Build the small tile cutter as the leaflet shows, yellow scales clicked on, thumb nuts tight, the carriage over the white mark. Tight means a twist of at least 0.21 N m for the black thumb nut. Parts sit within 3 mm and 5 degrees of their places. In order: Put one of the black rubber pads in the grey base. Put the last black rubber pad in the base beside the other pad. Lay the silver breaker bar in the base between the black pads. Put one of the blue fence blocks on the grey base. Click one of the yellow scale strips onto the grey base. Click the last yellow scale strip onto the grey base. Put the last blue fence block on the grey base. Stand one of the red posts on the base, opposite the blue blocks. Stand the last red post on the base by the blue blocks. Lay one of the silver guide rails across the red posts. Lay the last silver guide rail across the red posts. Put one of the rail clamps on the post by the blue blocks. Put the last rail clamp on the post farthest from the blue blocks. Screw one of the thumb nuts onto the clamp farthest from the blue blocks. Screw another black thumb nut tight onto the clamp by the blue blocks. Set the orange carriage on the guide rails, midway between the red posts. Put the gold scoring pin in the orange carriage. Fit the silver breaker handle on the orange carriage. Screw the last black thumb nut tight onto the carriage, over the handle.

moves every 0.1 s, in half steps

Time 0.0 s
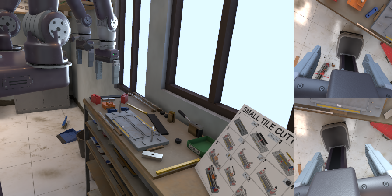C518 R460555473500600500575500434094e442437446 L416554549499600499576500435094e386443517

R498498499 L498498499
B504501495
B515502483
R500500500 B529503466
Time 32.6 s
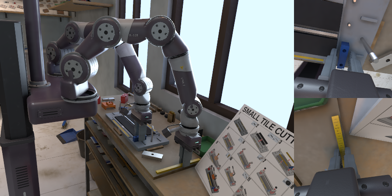C518 R542619428500600500548500412011e509501431 L498614464499600501550501413028e458504484

R489446507500506500500 L498454520500510500500
R477428519500514500500 L502458545500522500500
R460424535499526502500 L507470573500532500500
R444428551499536502500 L509480593500542500500
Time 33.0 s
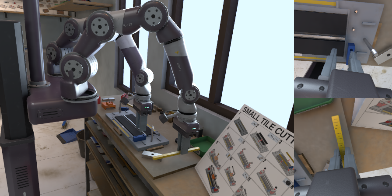C518 R538606431501600500539499408011e502489434 L499606472499600500538501407028e457496491

R431440560502546501500 L511486605500548500500
R424450565502550501500 L512490608501550498500
R419462569501554503500 L511496610503552499500
R418470571501554503500 L511500610502552501500
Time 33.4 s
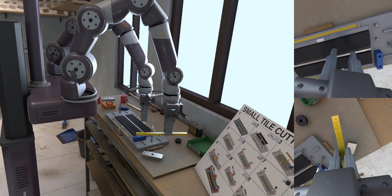C518 R523596444501600499505499400011e490478442 L501604494500600500502500400028e458493504

R417478573503556502500 L511500610502550501500
R415484573503556502500 L511500610503550499500
R413490572502556501500 L511502610501552498500
R415494573502556501500 L513502611501552498500
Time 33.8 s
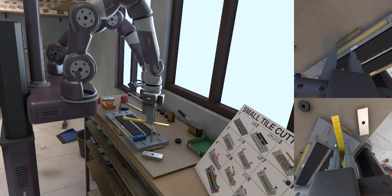C518 R507592459501600499465499406011e478472450 L504605517499600499466499406028e460493517

R415500573503558502500 L512502608503550499500
R414504575503558502500 L510504607503550499500
R416510572503556502500 L513504599503546499500
R420516567503552502500 L511504587503540499500
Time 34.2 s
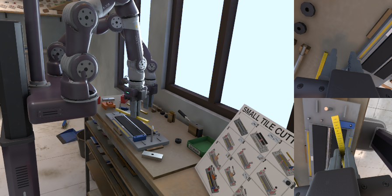C518 R490593474501600499431500428011e470471459 L506606539499600499435499424028e461496530

R430524559503546502500 L506500566503530499500
R444530546502538501500 L503498543501518498500
R460530530502526501500 L502496522501510498500
R478524515 L501498507
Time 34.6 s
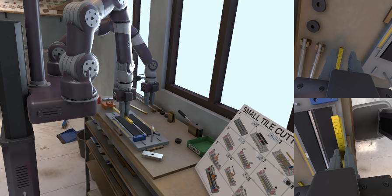C518 R478599484501600499414500449011e466475469 L507606549500600499424499435028e461498536

R490516506502504501500
hold
hold
R498498499
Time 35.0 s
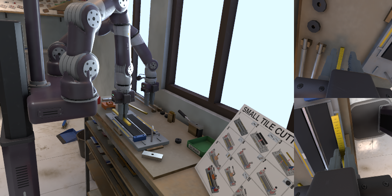C518 R477601485500600500413500451011e467477471 L507606549500600500424499435028e461498536

hold
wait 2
R499500497 L499498497
hold
L499498497
